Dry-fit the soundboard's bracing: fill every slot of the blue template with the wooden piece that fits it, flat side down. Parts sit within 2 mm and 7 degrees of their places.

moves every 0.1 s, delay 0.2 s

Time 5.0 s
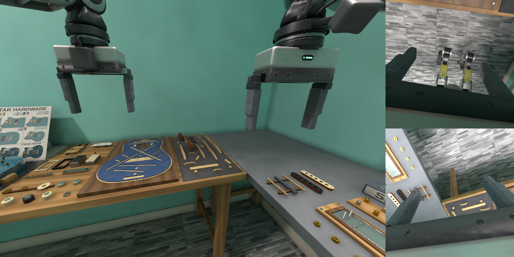C517 R542519309500600500401500489110e595486265 L449514326500600500599500511110e424482262 E493517

hold
R500498500 L500498500
R500494500e500494500 L500494500e500494500
R500488500e500487500 L500489500e500487500
R500483500e500481500 L500483500e499481500
R500478500e500479500 L500478500e500479500
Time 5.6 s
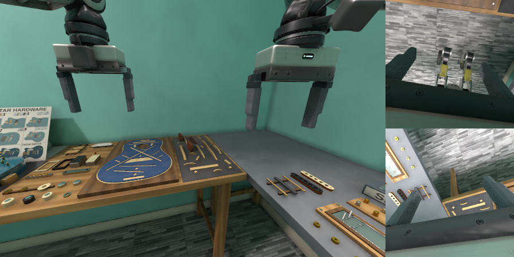C517 R542518309500600500401500489110e595487265 L449513326500600500599500511110e425483262 E493517

R500473500e498477500 L500473500e502478501
R500474500e498478500 L500474500e502479501
R500477500e499479500 L500477500e501479501
R500479500e500480500 L500479500e500479500
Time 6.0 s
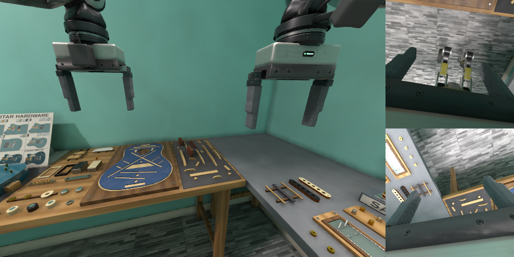C517 R542517309500600500401500489110e594486265 L449512326500600500599500511110e425482263 E493517

R500481500e501480500 L500481500e500479500
R500481500e500480500 L500480500e500479500
R500479500e500479500 L500479500e500479500
R500478500e500479500 L500478500e500479500
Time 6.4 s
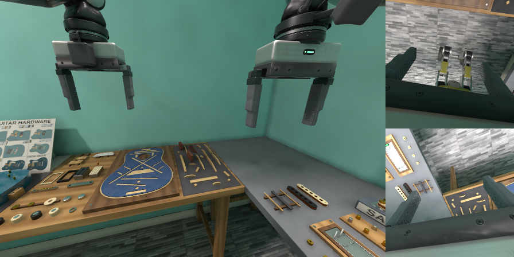C517 R542517309500600500401500489110e595486265 L449512326500600500599500511110e425482263 E493517

R500480500e500479500 L500481500e499479500
R500480500e500479500 L500480500e500479500
R500480500e500479500 L500479500e500479500
R500479500e500479500 L500479500e500479500
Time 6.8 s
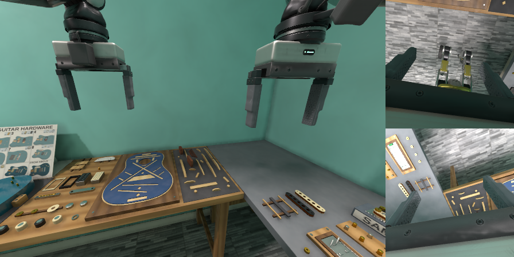C517 R542517309500600500401500489110e594486265 L449512326500600500599500511110e425482262 E493517

R500480500e500479500 L500480500e499479500
R500479500e500479500 L500480500e499479500
R500480500e501479500 L500480500e500479500
R500483500e502480500 L500483500e499479499
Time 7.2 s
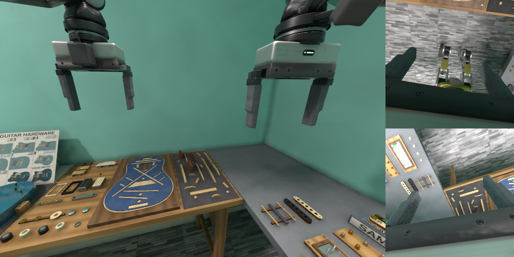C517 R542517309500600500401500489110e594487265 L449512326500600500599500511110e425483262 E493517

R500489500e502484500 L500488500e498482499
R500495500e502492500 L500494500e498491499
hold
hold
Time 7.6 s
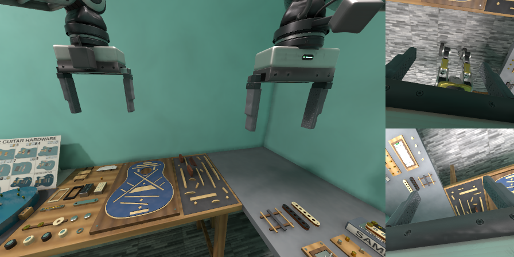C517 R542519309500600500401500489110e595486265 L449514326500600500599500511110e424482262 E493517

hold
hold
B501500502
R500499500 B507500511
B516500524
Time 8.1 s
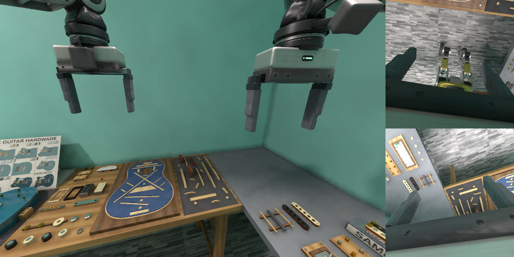C517 R542519309500600500401500489110e595486265 L449513326500600500599500511110e424482262 E493517

B526501539
R498501503 B534502552
L498501501 B541502562
B546503569
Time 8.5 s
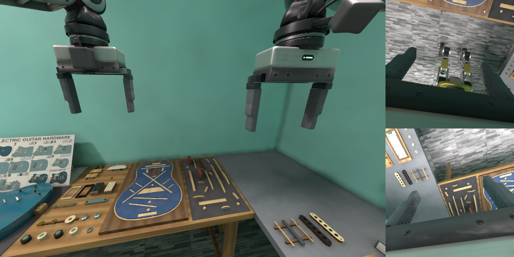C517 R542519309500600500401500489110e595486265 L449513326500600500599500511110e424482262 E493517

B548503574
R499500501 B549503575
B547503573
B544503568
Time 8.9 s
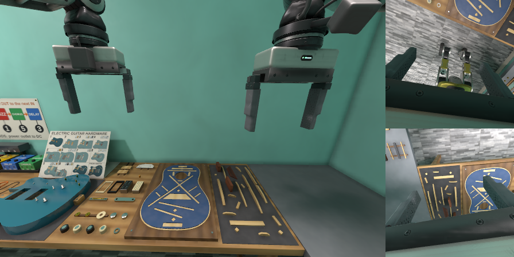C517 R542519309500600500401500489110e595486265 L448514326500600500599500511110e424482262 E493517

B539503561
B532502550
B524501537
R501499498 B515500523
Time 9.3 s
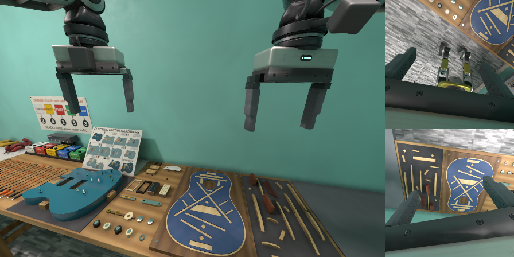C517 R542519309500600500401500489110e596486262 L448514326500600500599500511110e425481261 E493517

hold
R502499498 L502499499
hold
hold
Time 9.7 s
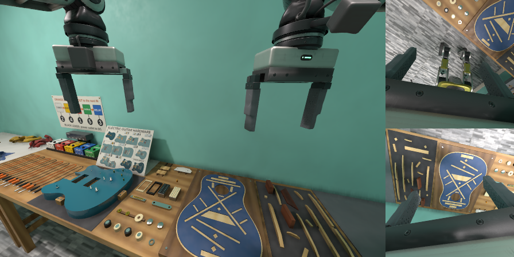C517 R542519309500600500401500489110e595486265 L449513326500600500599500511110e424482262 E493517

hold
hold
hold
hold
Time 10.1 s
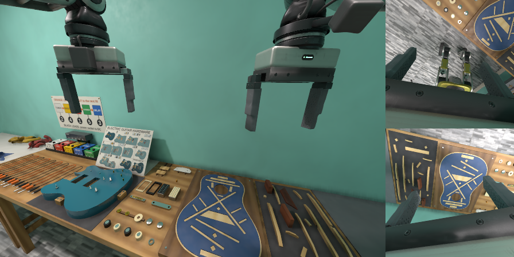C517 R542519309500600500401500489110e595486265 L449514326500600500599500511110e424482262 E493517

E491510
E471536
E445568
E425593
E420599
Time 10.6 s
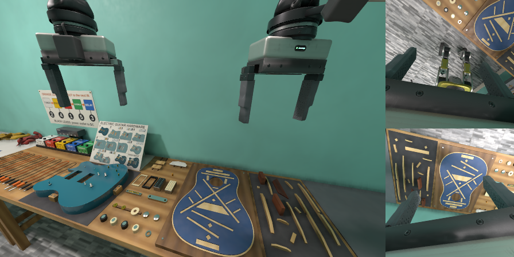C524 R534516313500600500402500479110e591483274 L439511321500600500598500521110e421479255 E488524

E433582
E458551
hold
hold
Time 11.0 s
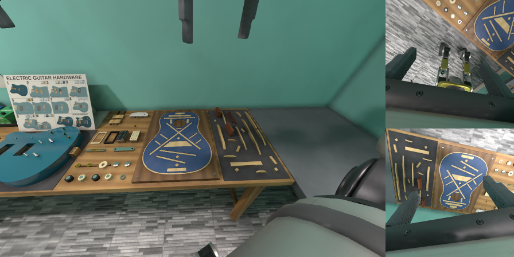C545 R508508322500600500413500451110e573475301 L415503302500600500587500549110e417471233 E471545

hold
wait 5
R499501500
R498503500499499500500
R497505499499498499500e497503506
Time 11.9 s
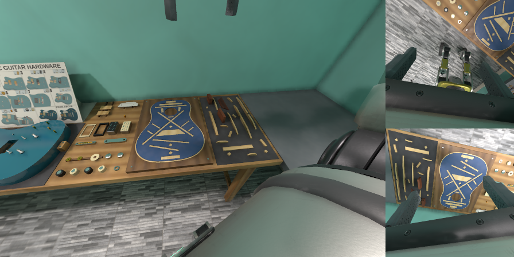C547 R505507322500600500414500449110e571475303 L413502300500600500586500551110e417470232 E469546

R496506499499498499500e496505508
R495507499499498500500e496506508
R494508499498498500500e496506509
R493509499498497499500e494507511
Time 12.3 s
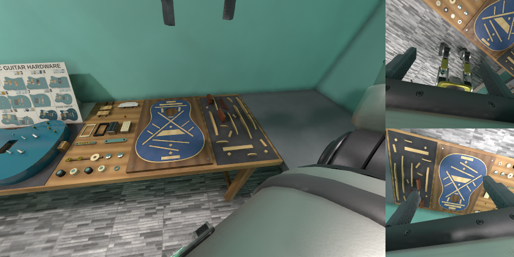C547 R504509322501600499415500447110e570477306 L413502300500600500586500551110e417470231 E469546

R493510499498497499500e494508512
R492511498498496500500e494510513
R492512498497496500500e494512514
R491513498497496500500e493514515
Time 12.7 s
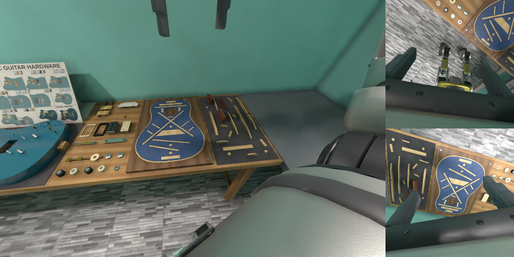C547 R501514321502600495418499443110e568480311 L413502300500600500586500551110e417470231 E469546

R491514498497496500500e493515516
R491515497496496501500e493517516
R491516496496496501500e493519516
R491516497496497502500e493521516
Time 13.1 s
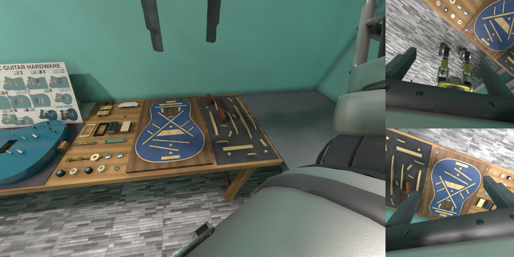C547 R497520320502600491421496438110e564486318 L413502300500600500586500551110e417470231 E469546

R491515497495497502500e494523516
R492516496495497503500e494525516
R492517496495497503500e495527515
R493517497494498504500e495530515
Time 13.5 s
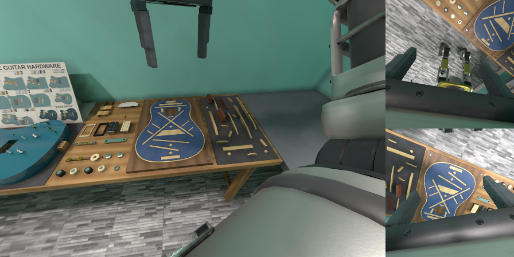C547 R493526319500599485424490435110e562496325 L413502300500600500586500551110e417470232 E469546

R494516497494499504500e496531514
R494516498494499504500e497531512
R495517498494500505500e498533510
R496517499493502505500e501535508
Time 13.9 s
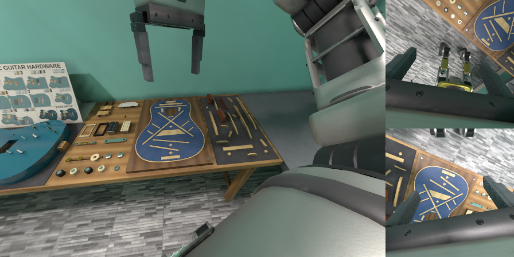C547 R490533318495597477427481435110e560509330 L413502300500600500586500551110e417470231 E469546

R497517500493503505500e502535506
R498517501493504505500e501538505
R500517502493505506500e504539502 Le500500500
R501517504493506506500e507538499
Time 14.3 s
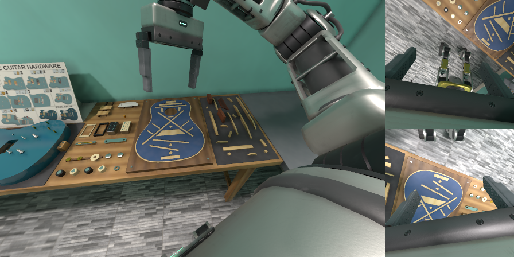C547 R489541317486593466427467440110e560524333 L413502300500600500586500551110e416470231 E469546

R503518505493507505500e507538497
R505518506494509504500e508537495
R507519507494510504500e511538492
R509519508493511503500e512536490
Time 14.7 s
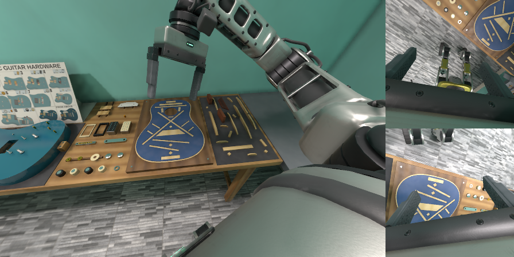C547 R490548319476588460425457450110e563541332 L413502300500600500586500551110e417470231 E469546

R511520509493512503500e514534487
R513522510494513502500e515533485
R515522510495514501500e516530483
R518523510495515500500e517528481
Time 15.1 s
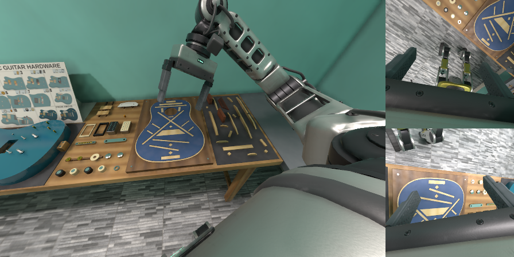C547 R494556323464583457420449468110e569555327 L413502300500600500586500551110e417470231 E469546

R521523511495515499500e519525479
R523523511495516498500e519523478
R525523510496516497500e520520477
R528524509496517496500e521518476
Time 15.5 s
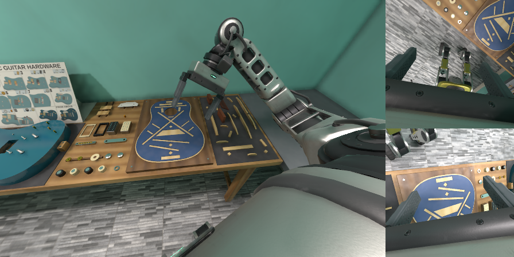C547 R503567328454579461415448494110e577566318 L413502300500600500586500551110e416470231 E469546

R530523508497517495500e521515475
R531522507497516494500e520511475
R533521506497516493500e520508475
R535520505498516492500e521506475
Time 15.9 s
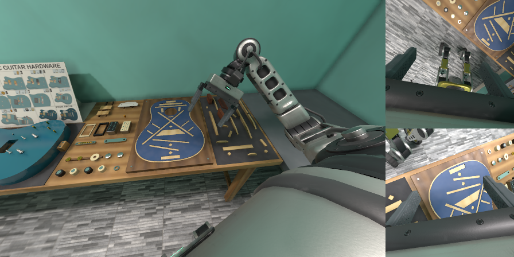C547 R514575331450580468413452515110e586573307 L413502300500600500586500551110e417470231 E469546

R536519504499515492500e521503476
R536517503499515491500e520500476
R536515502499514491500e519498477
R537512501500514490500e518496478
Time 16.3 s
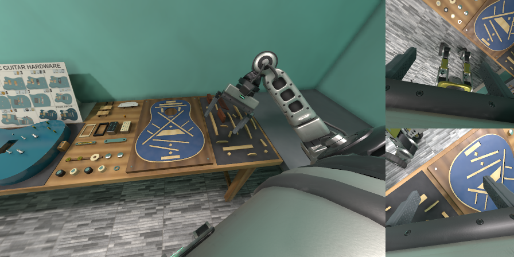C547 R531585333453586478415464539110e595574297 L413502300500600500586500551110e417470232 E469546

R537511500500513490500e517495479
R535509499500512490500e516493480
R534507499500511490500e516491482
R534504498501511490500e515490483
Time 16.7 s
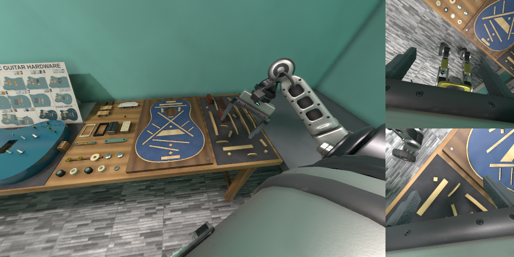C547 R545589333461591485420474554110e602573287 L413502300500600500586500551110e417470232 E469546

R532503498501510490500e514490484
R530502498501509490500e512489486
R529500497501508491500e511489487
R527499497501508491500e510489488
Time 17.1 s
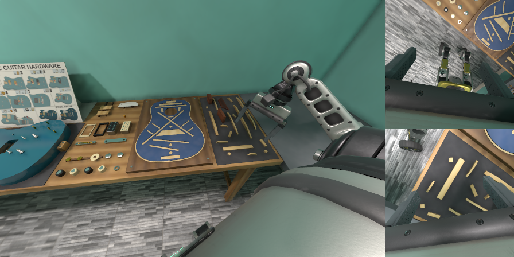C547 R559591332472596491426485566110e608568280 L413502300500600500586500551110e417470232 E469546

R525498498501507491500e509489490
R523497498502506492500e508489490
R521497498502505493500e507490491
R518497498501505493500e506490494
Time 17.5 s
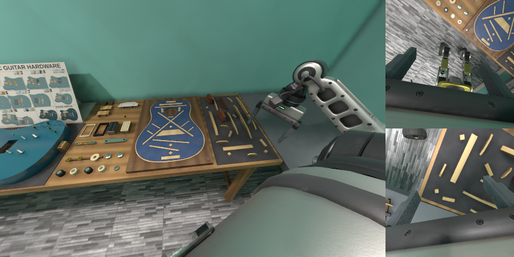C547 R570590331484599496433492574110e612564275 L413502300500600500586500551110e417470231 E469546

R516496498501504493500e505490496
R514496499501503494500e505492495
R512497499501503495500e504493496
R510497499501503496500e503494496
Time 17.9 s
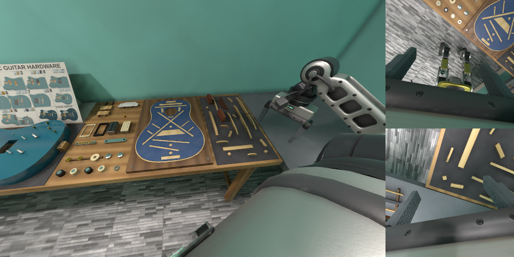C547 R578588330495600499437498578110e614560273 L413502300500600500586500551110e417470231 E469546

R508497499501502497500e502496497
R506498499500501498500e502496498
R504499500500501499500
hold
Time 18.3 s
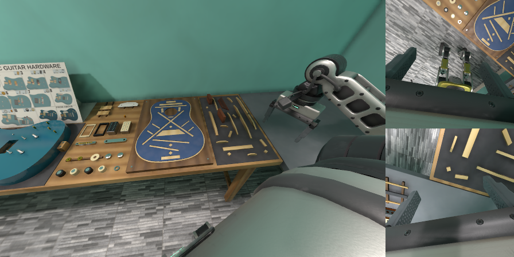C547 R582587330499600500440500580110e615558271 L413502300500600500586500551110e417470231 E469546

hold
R500514500500500499460
R500529500500500499460
R500541499500500500460
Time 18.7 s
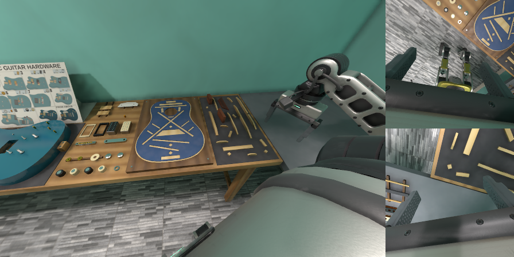C547 R582588330500600500440500580110e615558271 L413502300500600500586500551110e417470231 E469546

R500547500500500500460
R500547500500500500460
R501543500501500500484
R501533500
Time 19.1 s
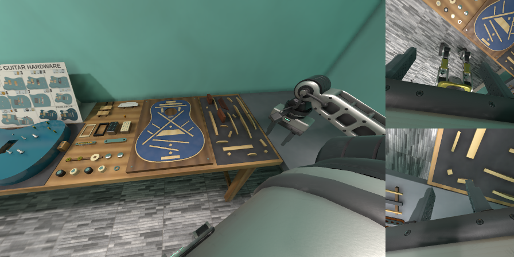C547 R582606330501600499440501580028e614561266 L413502300500600500586500551110e417470231 E469546

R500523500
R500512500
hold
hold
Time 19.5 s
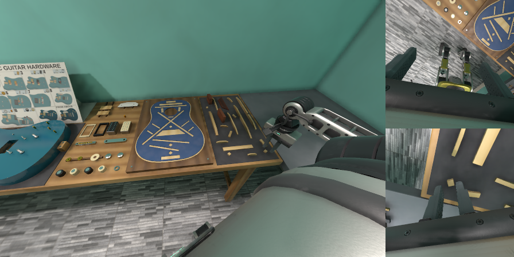C547 R583618330500600500440500580023e614562265 L413502300500600500586500551110e417470231 E469546

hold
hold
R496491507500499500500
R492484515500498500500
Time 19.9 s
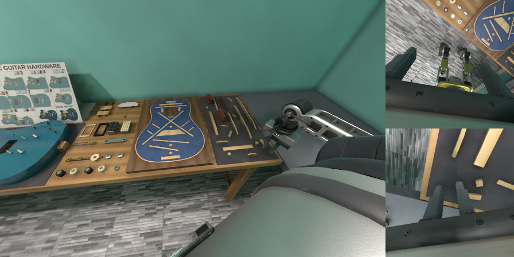C547 R583619330500600501440500580023e614562265 L413502300500600500586500551110e417470231 E469546

R488489524500497500500
R486501527499497500500
R489509521
R494513512500499500500
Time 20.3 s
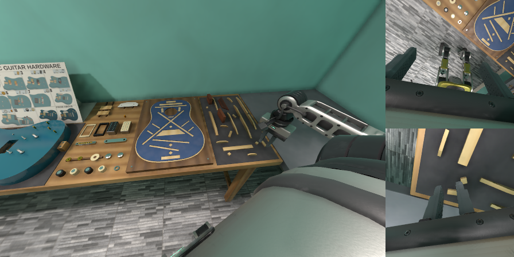C547 R578615339500600500437500578023e614559276 L413502300500600500586500551110e417470231 E469546

R498509504
R499503501
hold
hold
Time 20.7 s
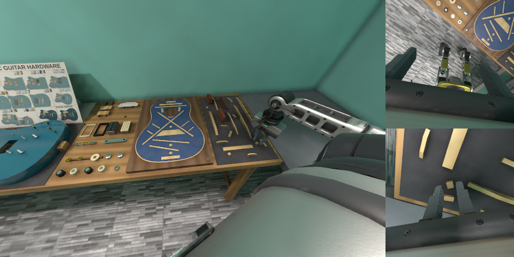C547 R576619342500600500437500577023e613558280 L413502300500600500586500551110e417470231 E469546

R500504500500501500500
R500508500500502500500
R500509500
R500507500
hold
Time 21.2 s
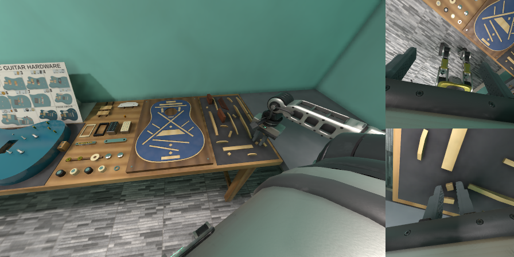C547 R576621342500600500438500579023e613559280 L413502300500600500586500551110e417470231 E469546

hold
hold
R500500500500500500477
hold
hold
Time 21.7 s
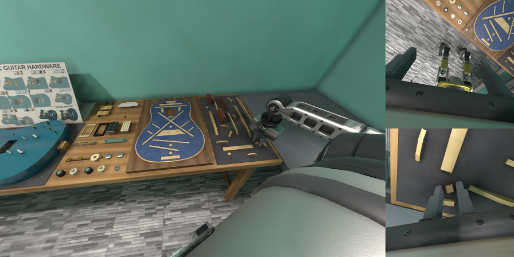C547 R576622342500600500438500579022e613559280 L413502300500600500586500551110e417470231 E469546

hold
R496495500501500500500
R490485499
R478479496501499500500
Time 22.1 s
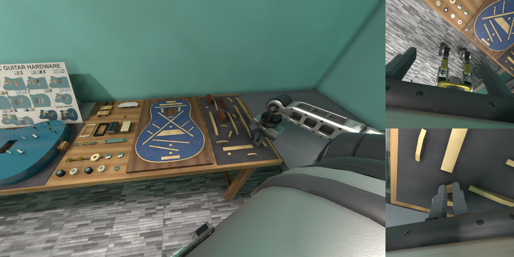C547 R576622342500600500438500579011e613559280 L413502300500600500586500551110e416470231 E469546

R464480494501497500500
R454485493502497500500
R449489492502497501500
R451492492502497501500e490484533
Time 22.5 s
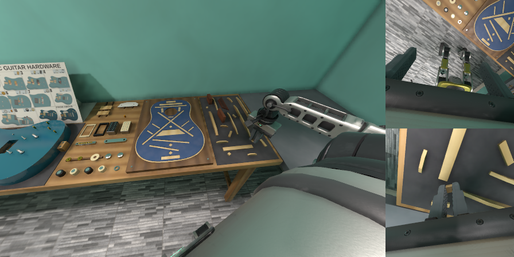C547 R565614340501600502436499577011e612555287 L413502300500600500586500551110e416470232 E469546

R458495493502497501500e485504525
R461496494502497501500e480526516
R456497493501497501500e472536517
R452498492502497500500
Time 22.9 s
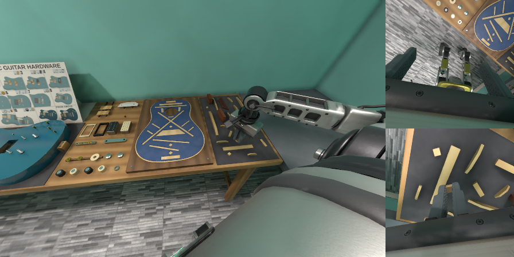C547 R546611337500600505433496574011e606556297 L413502300500600500586500551110e417470232 E469546

R448498492503497500500e459534521
R447498492503497500500e458523525
R448499492502497500500e458511528
R449500492502496500500e458504528
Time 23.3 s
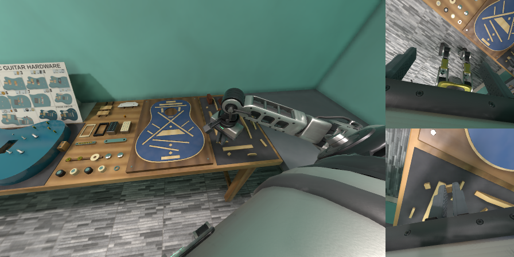C547 R525610334500600509430494571011e589570307 L413502300500600500586500551110e417470231 E469546

R448501492502496501500e457500526
R449503492502496500500e456497524
R449504492502497500500e454497520
R450505492503497500500e453498516
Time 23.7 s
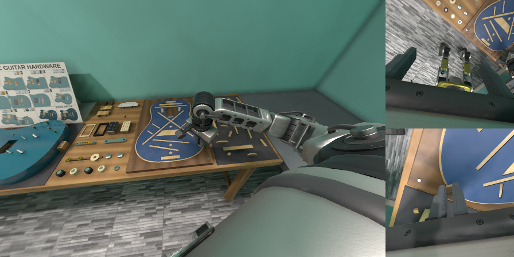C547 R500611330500599512426492566011e571571318 L413502300500600500586500551110e417470231 E469546

R456506492502497500500e458502508
R464507494502497500500
R474508496
R483509497501499501500
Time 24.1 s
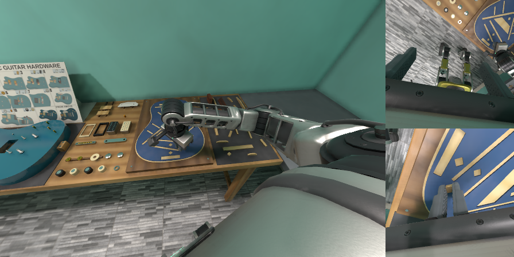C547 R483613327500599515423491563011e552571323 L413502300500600500586500551110e417470231 E469546

R491506499
hold
hold
hold
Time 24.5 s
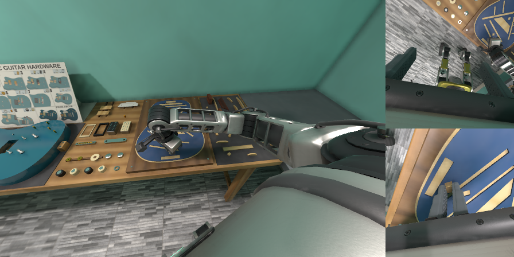C547 R477616327500599516422489562011e548572322 L413502300500600500586500551110e417470231 E469546

R500502500
R500504499
R501503498499500500500
R501501497497500499500
R500502498490500499500
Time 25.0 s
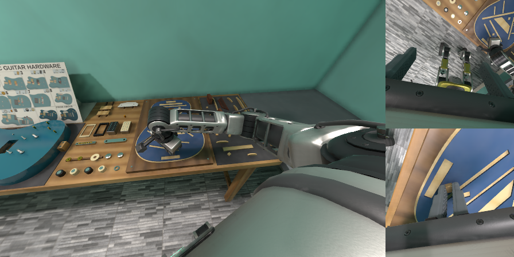C547 R477617326499599516422489562011e548573322 L413502300500600500586500551110e417470231 E469546

R500503500485500500500
R500502500489500501500
hold
hold
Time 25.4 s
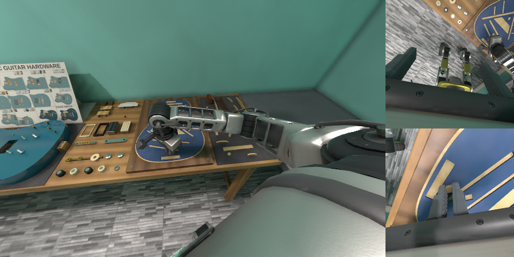C547 R477617326500600501423499563011e548572322 L413502300500600500586500551110e416470231 E469546

R500500500500500500510
R500500499499500500509
R500500500
hold
